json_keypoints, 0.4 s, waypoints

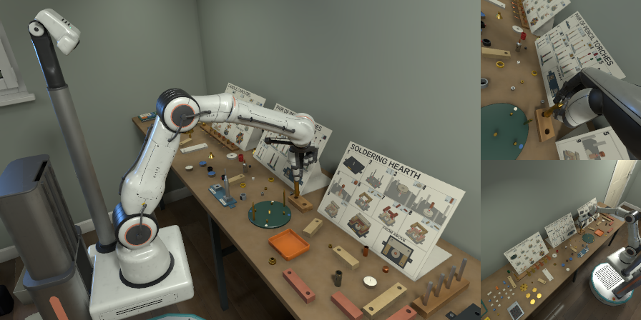R 672 192 131, 1 0 -100, 50 86 1, 8, tips 21 50 176, 34 82 178, 9 77 177, -14 58 85, -30 58 76. Base. Camera 162 -839 827, 23 85 -48, 95 -30 -7
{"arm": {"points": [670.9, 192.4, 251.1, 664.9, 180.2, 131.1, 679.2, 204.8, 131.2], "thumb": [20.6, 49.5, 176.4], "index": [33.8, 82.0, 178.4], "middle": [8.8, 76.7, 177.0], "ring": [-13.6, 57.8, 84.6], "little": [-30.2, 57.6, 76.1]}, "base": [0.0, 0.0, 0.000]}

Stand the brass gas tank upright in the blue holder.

{"arm": {"points": [669.3, 179.9, 312.1, 665.2, 171.2, 192.1, 675.3, 188.5, 192.1], "thumb": [22.6, 57.5, 174.4], "index": [32.8, 75.9, 176.4], "middle": [8.6, 75.1, 176.4], "ring": [-14.6, 58.8, 80.6], "little": [-30.2, 58.6, 73.1]}}
